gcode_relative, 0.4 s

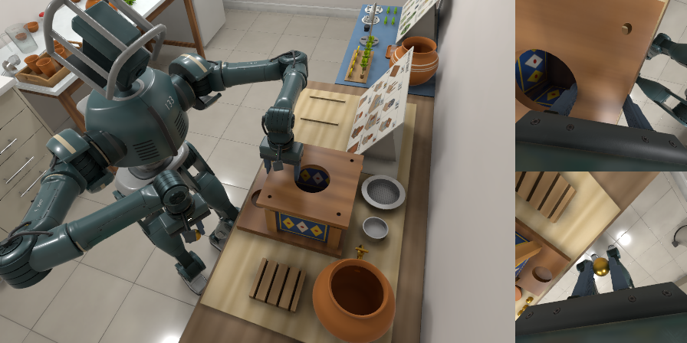R 382 -140 208, 0 0 -100, -24 -97 0, 27. L 444 159 209, 0 1 -100, -94 -34 0, 74. Base. Camera 823 -297 955, -46 43 -78, 76 64 -9

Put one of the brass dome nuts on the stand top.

T1 G91 G1 X0.0 Y0.0 Z0.0 A0.0 B0.0 C0.0 S1.2
T2 G91 G1 X-1.6 Y3.2 Z-6.2 A0.2 B-0.7 C0.0 S63.9
M100 (base) 0.1 -0.3 0.0
